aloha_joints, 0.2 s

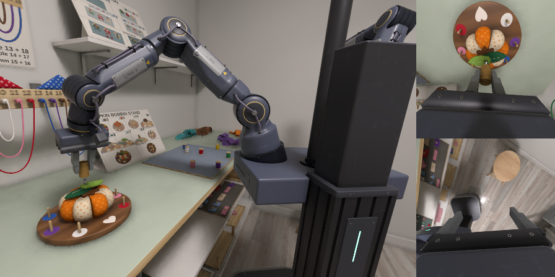R joints 9 7 -2 88 -20 82 -8, 407 -367 372, 0 0 -100, 0 -100 0, 110. L joints 82 30 -40 84 57 57 80, -26 714 163, 25 24 -94, -68 73 0, 25. Torso joints 577. Base. Camera -573 421 378, 97 -12 -23, -11 -99 3
[1.433, 0.526, -0.691, 1.469, 0.993, 1.002, 1.402, 0.22, 0.153, 0.125, -0.035, 1.532, -0.343, 1.426, -0.148, 1.00, 0.577, 0.000, 0.000, 0.000]

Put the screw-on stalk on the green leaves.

[1.436, 0.545, -0.681, 1.476, 1.012, 0.979, 1.392, 0.01, 0.153, 0.125, -0.035, 1.532, -0.343, 1.427, -0.148, 1.00, 0.577, 0.000, 0.000, 0.000]
